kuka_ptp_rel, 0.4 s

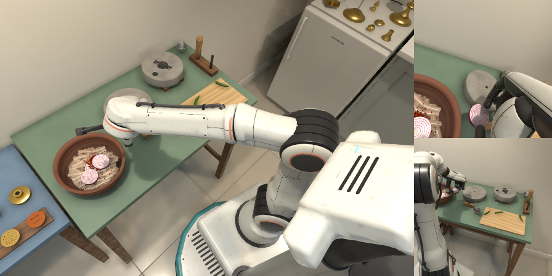R joints -40 2 110 -58 65 63, 531 260 100, 0 -1 -100, 94 -35 0, 24, tips 23 35 155, 24 97 156, 9 64 89, -14 61 80, -31 60 72. Torso joints 375. Base. Camera 8 381 886, 39 -37 -84, -55 -83 11

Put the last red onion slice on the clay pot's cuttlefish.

PTP_REL {A1 -7.41, A2 13.67, A3 -15.65, A4 -6.46, A5 20.08, A6 10.63}
GRIP(8.9)
